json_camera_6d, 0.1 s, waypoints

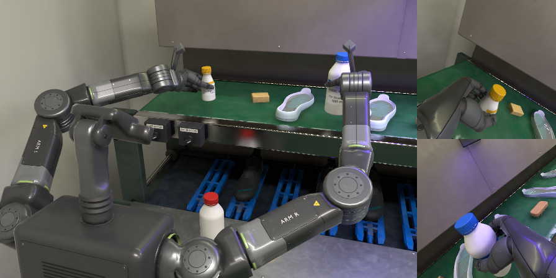R 395 -170 1211, -31 -3 95, 93 -19 30, 64, tips 15 6 124, 21 84 125, 3 85 126, -13 85 122, -28 81 109. L -5 -184 1361, 85 24 46, 34 41 -84, 38, tips 16 -19 124, 21 -71 125, 3 -72 125, -13 -69 122, -27 -89 109. Camera 854, -4 -89 -45
{"right": {"position": [0.395, -0.170, 1.211], "rotation": [-0.171, -0.982, -0.085, 0.934, -0.189, 0.303], "gripper": 0.064, "thumb": [0.015, 0.006, 0.124], "index": [0.021, 0.084, 0.125], "middle": [0.003, 0.085, 0.126], "ring": [-0.013, 0.085, 0.122], "little": [-0.028, 0.081, 0.109]}, "left": {"position": [-0.005, -0.184, 1.361], "rotation": [0.396, -0.878, -0.269, 0.343, 0.413, -0.844], "gripper": 0.038, "thumb": [0.016, -0.019, 0.124], "index": [0.021, -0.071, 0.125], "middle": [0.003, -0.072, 0.125], "ring": [-0.013, -0.069, 0.122], "little": [-0.027, -0.089, 0.109]}}

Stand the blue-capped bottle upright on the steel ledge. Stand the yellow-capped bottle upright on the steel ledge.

{"right": {"position": [0.394, -0.171, 1.209], "rotation": [-0.172, -0.981, -0.088, 0.934, -0.190, 0.302], "gripper": 0.050, "thumb": [0.017, 0.041, 0.119], "index": [0.021, 0.065, 0.123], "middle": [0.004, 0.075, 0.124], "ring": [-0.013, 0.081, 0.122], "little": [-0.028, 0.081, 0.109]}, "left": {"position": [-0.006, -0.184, 1.360], "rotation": [0.397, -0.878, -0.268, 0.344, 0.412, -0.844], "gripper": 0.023, "thumb": [0.016, -0.049, 0.115], "index": [0.020, -0.053, 0.121], "middle": [0.004, -0.063, 0.123], "ring": [-0.012, -0.064, 0.120], "little": [-0.027, -0.090, 0.109]}}
